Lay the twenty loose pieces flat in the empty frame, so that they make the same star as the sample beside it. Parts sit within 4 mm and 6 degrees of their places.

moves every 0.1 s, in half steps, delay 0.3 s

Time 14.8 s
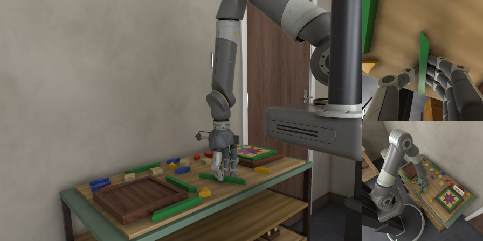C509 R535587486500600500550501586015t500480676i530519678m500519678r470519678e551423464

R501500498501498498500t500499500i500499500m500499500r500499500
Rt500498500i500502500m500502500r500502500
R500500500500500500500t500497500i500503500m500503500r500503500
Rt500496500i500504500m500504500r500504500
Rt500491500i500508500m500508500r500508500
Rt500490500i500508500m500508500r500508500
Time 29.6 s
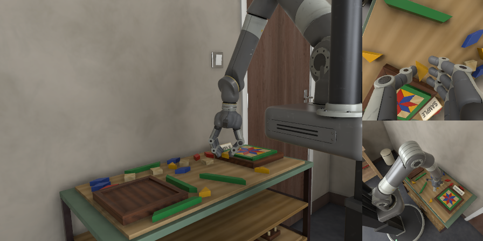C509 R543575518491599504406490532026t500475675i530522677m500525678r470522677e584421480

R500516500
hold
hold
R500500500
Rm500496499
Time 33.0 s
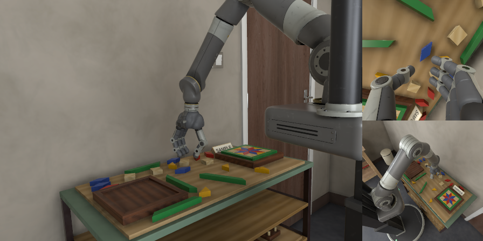C509 R503573520492600506416490554038t500469676i530529678m500530678r470529678e559428477

R390498510501522503500
R400500509502518501500
R415504508502516501500
R432508507502512501500
R452512506502506501500
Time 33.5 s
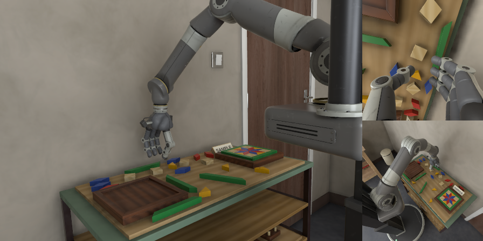C509 R472573523493600507430490570038t500469676i530529678m500530678r470529678e540442474

R470512503
R487506502
hold
R503500499
hold
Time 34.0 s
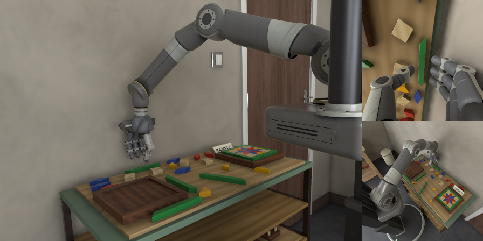C509 R455575524494600508436490576038t500469676i530529678m500530678r470529678e530455472

hold
hold
R498516499t500504500i500495500m500495500r500495500
R498528499
R498522499t500504500m500495500r500495500
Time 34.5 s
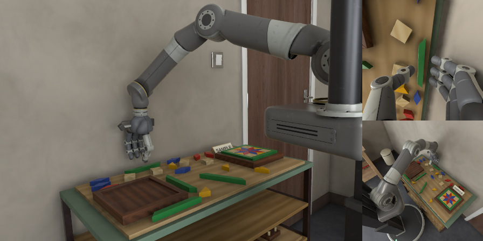C509 R454575524494599508436489576038t500469676i530529678m500530678r470529678e530455472

R500506500499500502500t500504500i500497500m500496500r500497500
Rt500502500i500499500m500499500
R500502500t500502500i500498500m500498500
R498518499i500499500r500498500
R499532497r500499500
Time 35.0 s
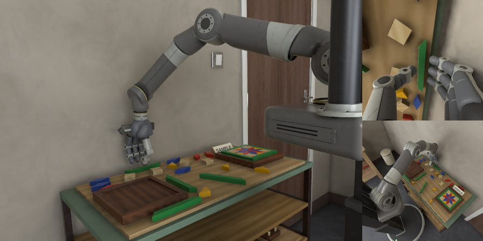C509 R454579524493599508436490576027t500473675i530524678m500524678r470524678e529458473

R498534499t500502500i500499500r500498500
R499524502t500499500i500501500r500501500
R500512500t500500501i500500501r500501500
Ri500500501r500501500
Ri500499500
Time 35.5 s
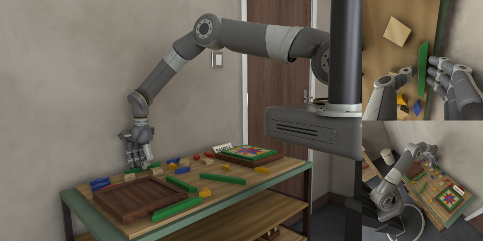C509 R454585524493599508436490576024t500475675i530523678m500523678r470522678e528462474

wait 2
Rt500506500i500494500m500495500r500495500
Ri500495500
R500502500t500506500i500495500m500495500r500495500
Rt500501500i500499500m500495500r500495500
Rt500503498i500498499m500499499r500499499
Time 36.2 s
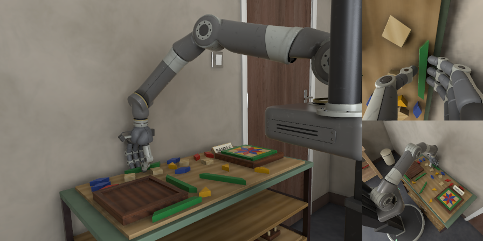C509 R454586524493599508436490576020t500477676i530520678m500521678r470521678e528463474

Rt500506498i500497499m500498499r500498499
Rm500499499
Rt500506498
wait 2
R500492500
R500476500
R503454499
R507436497
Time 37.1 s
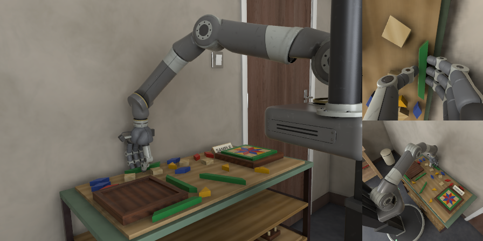C509 R454586524493599508436490576016t500479676i530518678m500519678r470519678e527463474

R524440484500488500500
R550464465500466500500
R570484452498450499500
R578492447498442499500
R578498447500438500500
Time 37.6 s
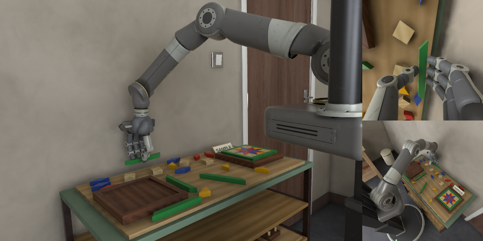C509 R456574522492599508434489574016t500479676i530518678m500519678r470519678e531452472

R578500447499438497500
R576500446499438497500
R575500447498438499500
R578500447498438499500
R578500447498438499500
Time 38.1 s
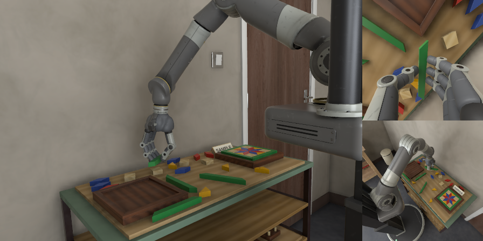C509 R477572508490599503405489528016t500479676i530518678m500519678r470519678e547434473

R575500447498438499500
R575500447498438499500
R574508449498444499500
R569522453498454499500
R547538466498468499500
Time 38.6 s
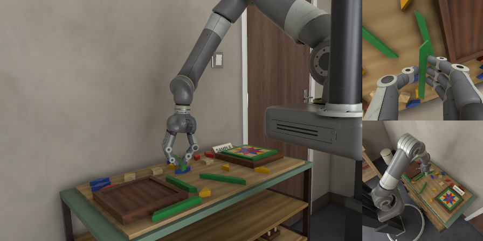C509 R498572492490599497406489469016t500479676i530518678m500519678r470519678e562425476

R521552485
R504552498
R498540499
R500524500
hold
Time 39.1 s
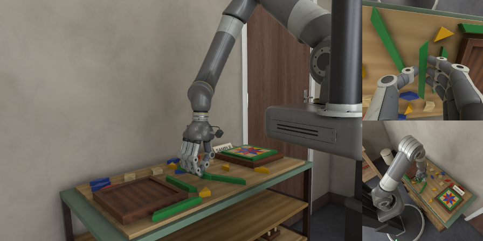C509 R513580482492599493423489437016t500479676i530518678m500519678r470519678e566425479

hold
hold
hold
hold
Rt500503499i500498499r500499499
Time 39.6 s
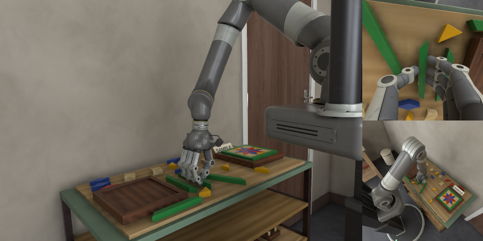C509 R512586482492599493423489437016t500479676i530518678m500519678r470519678e562429480

Rt500499500i500499500m500499500r500499500
Rt500498500i500502500m500502500r500501500
Rt500497500i500503500m500503500r500503500
Rt500497500i500505500m500505500r500505500
Rt500496500i500506500r500505500
Ri500504500m500503500
hold
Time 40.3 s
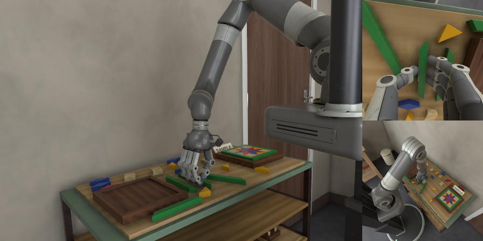C509 R512586482492599493423489437020t500477676i530520678m500521678r470521678e562429480

hold
hold
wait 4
R500488500
R500472500
R503458499503500499500
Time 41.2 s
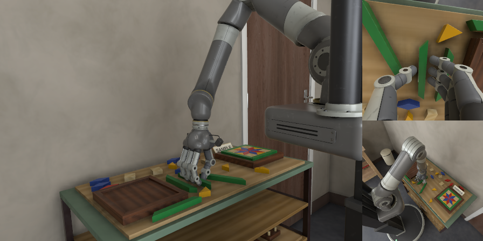C509 R512586482492599493423489437027t500473676i530525678m500524678r470525678e562429480

R501450498504500498500
R498454499504500493500
R498468499510500487500
R497484498510500487500
R497494498505500491500
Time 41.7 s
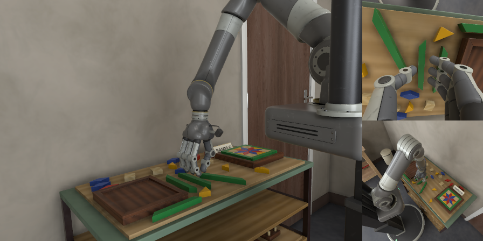C509 R513576482493600495423492437028t500473676i530525678m500524678r470525678e566423476

R501498503
hold
hold
hold
hold
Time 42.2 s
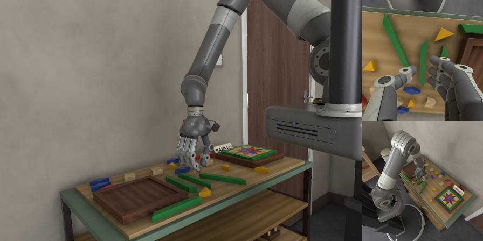C509 R512573482500600500423500437028t500473676i530525678m500524678r470525678e563420470

Rt500499500i500501500m500501500
Rt500490503i500514503m500510503r500514503
Rt500469507i500546504m500531506r500546504
Rt500448503i500575493m500547503r500575493
Rt500445497i500579478m500550498r500580478
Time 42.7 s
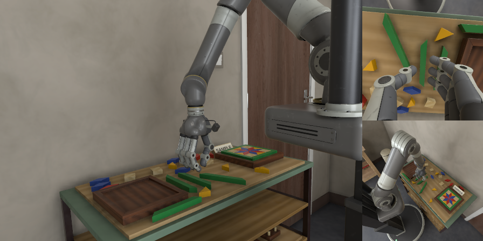C509 R512573482500600500423500437029t500473676i530526679m500525678r470525678e563420470

Rt500460493i500555475m500538494r500556475
Rt500479494
Rt500490496i500511491r500509492
Rt500496498r500503497
Rt500502499m500497500r500503497
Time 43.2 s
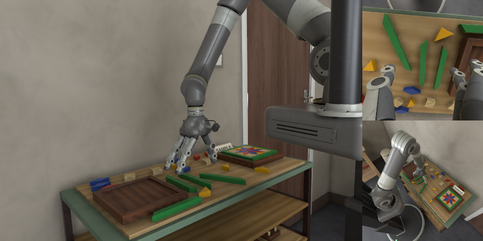C509 R512573482500600500423500437149t500413678i530618663m500586680r470619662e563420470

R500500500500508500500t500511500m500488500
R500502500500516500500t500511500
R499502502502520501500t500510499m500490499
R499500502502526501500t500508499m500490499
R500500500500532500500t500507500m500489500
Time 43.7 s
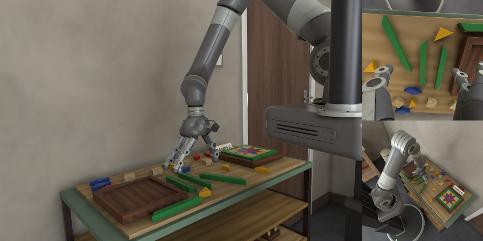C509 R512573482500600500420500440142t500416677i530624657m500581679r470621660e563420469

R500502500500538500500t500506500m500488500
R499502502500542500500t500507500m500488500
R499502502500546500500t500507500m500488500
R499502502500548500500t500508500m500488500
R499502502500550500500t500508499m500488500
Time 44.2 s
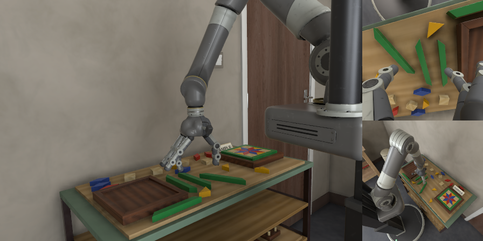C509 R512574482500600501406501467114t500427676i530625657m500565678r470621660e560419467

R501502503500550500500t500509500m500488496
R499502502500550500500t500509500m500488490
R499502502500550500500t500510500m500487484
R500502500500548500500t500510500m500489487
R499502502502548501500t500509500m500489492
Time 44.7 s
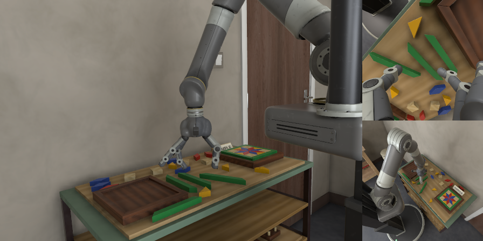C509 R512574483500600500401500514084t500438676i530625657m500545676r470621660e557419464

R499502502502550501500t500511493m500490497
R499502502500550500500t500512489m500494499
R499502502500548500500t500511485m500494500
R500502500500548500500t500512487m500495500
R500502500500550500500t500510492
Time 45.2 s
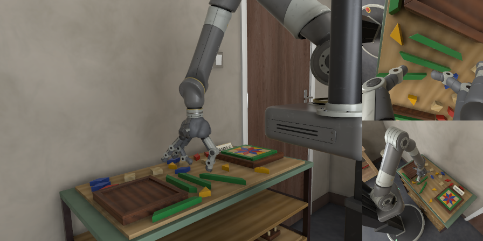C509 R511575483500600501419500559051t500453673i530625657m500527660r470621660e553419460

R499502502500550500500t500508496
R499502502500548500500t500506500
R499502502502548501500t500505501
R499502502502550501500t500502500m500499499
R499502502500550500500t500503499i500497503m500496498r500502498
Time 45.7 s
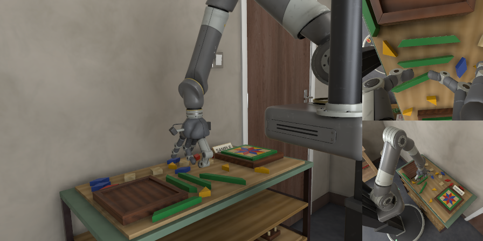C509 R511576484501600500456500590029t500469657i530625657m500522660r470621660e550420457

R499502502500550500500t500503500i500501500m500499500r500504497
R499502502500548500500t500501500i500500501m500498500r500503497
R499500502500548500500t500503499i500496503m500497499r500499500
R499502502500550500500t500502500i500500499m500501500r500502498
R500502500502550501500i500502498
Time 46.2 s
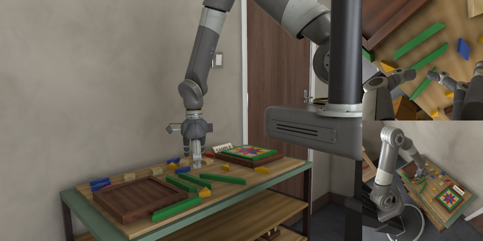C509 R511576484500600500504500600022t500474658i530625657m500520659r470622659e546420453

R502502501502548501500m500503501
R502502501500544500500
R499502502500540500500
R499502502500536500500e495502497
R500502500500530500500
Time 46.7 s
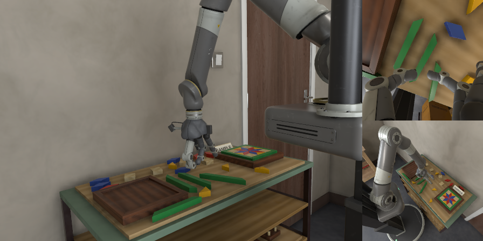C509 R511577484500600500549500587021t500476658i530625657m500521660r470624657e543421449

R499502502500526500500
R499500502500520500500
R499500502500514500500
R500500500500508500500
R500500500
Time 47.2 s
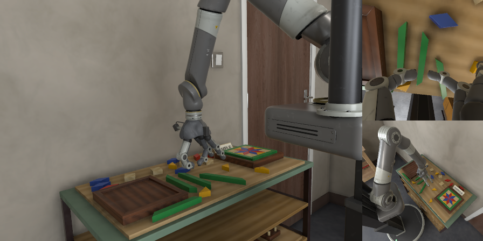C509 R510577485500600500573500568022t500476658i530625657m500521660r470624657e541422447

hold
hold
hold
R499516502
R499532502500502500500
R496540502
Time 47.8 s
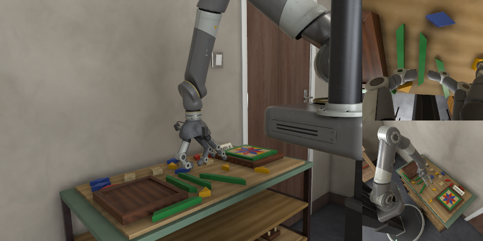C509 R510577485500600500577500564022t500476658i530625657m500521660r470624657e540422446

R497538501
R500532500
R500524500
R500512500501500503500
R500504500
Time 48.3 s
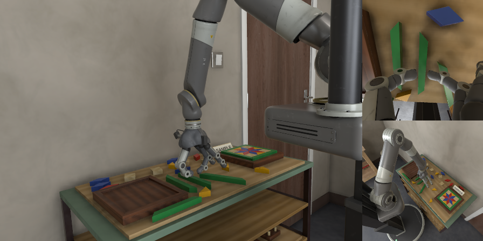C509 R510586485501600500577499563022t500476658i530625657m500521660r470624657e536428450

hold
hold
hold
Rt500506500m500495500
hold
Rm500495500
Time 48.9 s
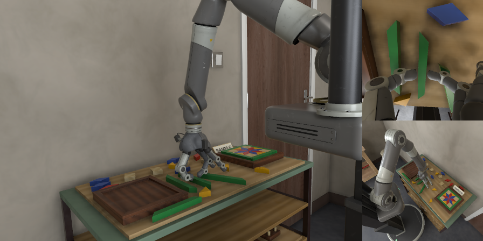C509 R510589485500600500577500563022t500476658i530625657m500521660r470624657e535430452

Rt500504500m500495500
Rt500498500m500499500
Rt500500499i500497503m500497499r500497502
Ri500494505m500498498r500493506
Rt500502499i500493506m500497499r500493506
Ri500492506r500494505
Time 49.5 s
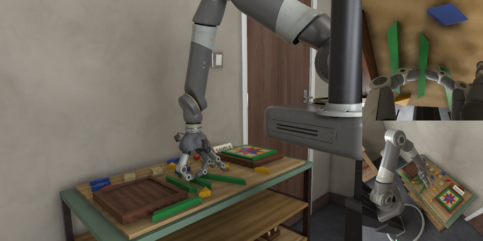C509 R510588485500600500577500563012t500481658i530625657m500516660r470624657e535430452

Ri500493505r500493505
R500488500i500494505
R500468500i500496503r500495503
R497446493500498500500i500497502m500497499
R491432485500494500500
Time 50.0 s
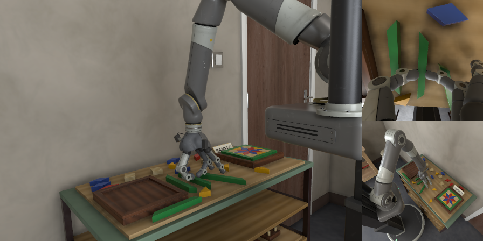C509 R510588485500600500577500563012t500480658i530615664m500516660r470615664e535430452

R474442465501476498500
R455470437499446497500
R442490419499426497500
R439498415500420500500
R439500415500420500500
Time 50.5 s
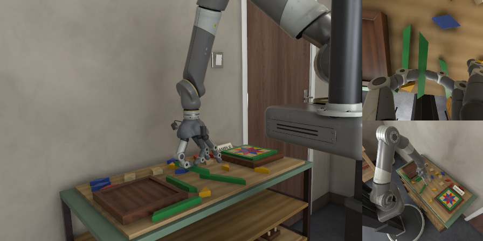C509 R507575481499600501572500570012t500480658i530611668m500515660r470610667e540421443

R439500415500420500500
R439500415500420500500
R442500415500422500500
R447502422500428500500
R452504433500436500500
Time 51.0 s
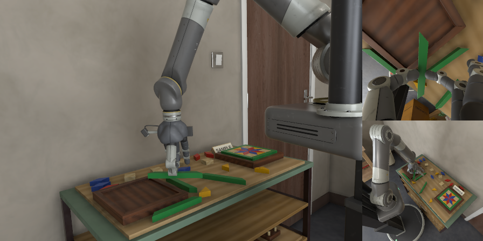C509 R490574458500600501504499600012t500480658i530611668m500515660r470610667e537421435

R462508448499452502500
R472514462499472502500
R484512476499488502500
R495506490
R500502500500500500500
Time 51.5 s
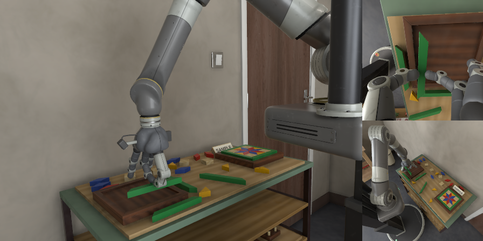C509 R476575439500600501443499582012t500480658i530611668m500515660r470610667e532424429

R502500501
hold
hold
hold
hold
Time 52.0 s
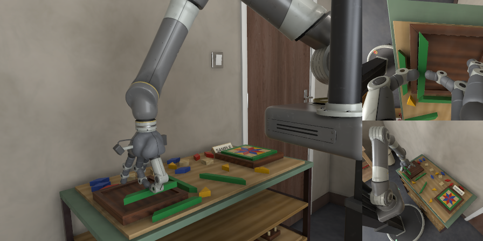C509 R474577435500600501438499579012t500480658i530611668m500515660r470610667e530426428

R502502501496500502500
R502506501494500506500
R503508502496500507500
R502510501498500503500
R500510500
R500510500
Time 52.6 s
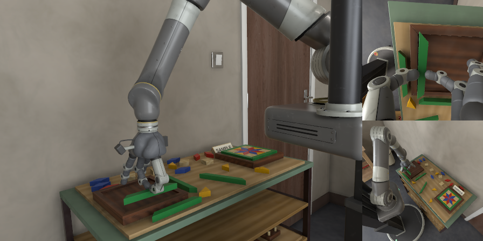C509 R474578435497600499438499579012t500480658i530611668m500515660r470610667e531426431

R500510500
R503510499
R503506502
R505502503501500498500
R503504502502500497500
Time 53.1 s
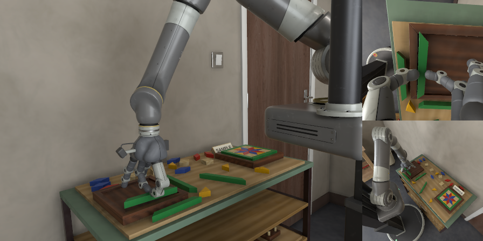C509 R474581435496600498439499579012t500480658i530611668m500515660r470610667e529428432

R501508498505500496500
R500508496505500496500
R501506494
hold
hold
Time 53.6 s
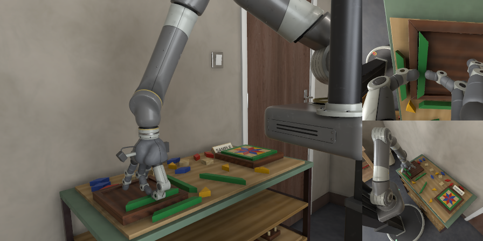C509 R475583436499600501439499579012t500480658i530611668m500515660r470610667e528429430

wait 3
R502500501
Rt500501500m500499500
Rt500499500m500501500
R500498500t500497500m500503500
Rt500496500m500504500
Rt500496500i500506496m500506500r500506496
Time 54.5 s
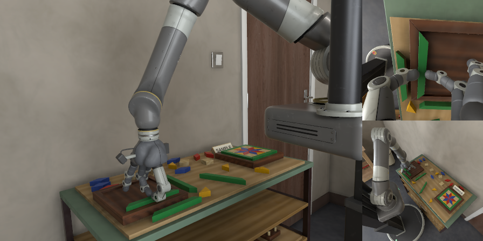C509 R475583435499600501438499579012t500480658i530611668m500515661r470610667e527430429

Ri500510493r500510493
Ri500511492r500510493
Ri500508494r500508494
Ri500504496r500505496
Ri500502498
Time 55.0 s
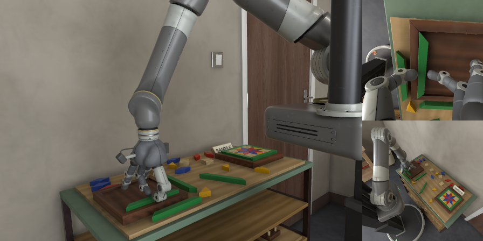C509 R475583435499600501438499579022t500476658i530620661m500522661r470619662e527430429

Ri500503497r500501499
R502496501r500501499
R505484508500496500500i500505496
R507476519500490500500
R513480532501474503500i500503497
